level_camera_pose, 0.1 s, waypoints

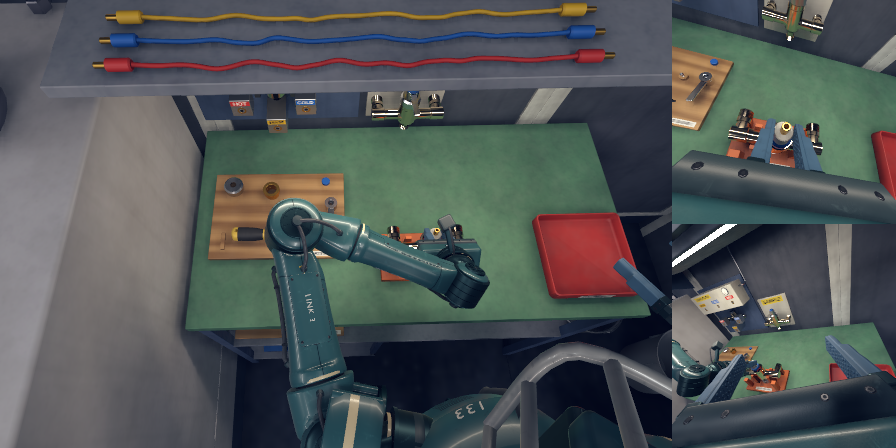R 490 608 217, -39 29 87, 92 12 37, 110. L 216 825 342, -1 69 73, 100 0 2, 25. Base. Camera 994, 0 91 40, 100 -1 0
R623652304461529587592512537110 L554706335499569573600500502025 B500500500

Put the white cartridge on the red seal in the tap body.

L554712337498569573600500502000
